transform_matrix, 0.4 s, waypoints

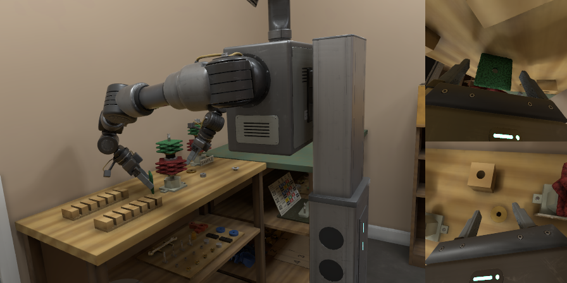R 587 -242 59, 54 19 -82, 33 -95 0, 68. L 578 41 44, -38 -47 -79, 77 -63 0, 110. Base. Camera -313 910 418, 55 -82 -19, -84 -55 -6
right matrix: 0.774 0.325 0.543 0.587 0.267 -0.946 0.186 -0.242 0.574 0.001 -0.819 0.059; gripper: 0.068
left matrix: 0.503 0.774 -0.384 0.578 0.613 -0.633 -0.473 0.041 -0.609 0.003 -0.793 0.044; gripper: 0.110
base: 0.000 0.000 0.000

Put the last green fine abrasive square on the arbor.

right matrix: 0.774 0.325 0.543 0.587 0.267 -0.946 0.186 -0.242 0.574 0.001 -0.819 0.058
left matrix: 0.503 0.774 -0.384 0.577 0.613 -0.633 -0.473 0.040 -0.609 0.002 -0.793 0.041; gripper: 0.071
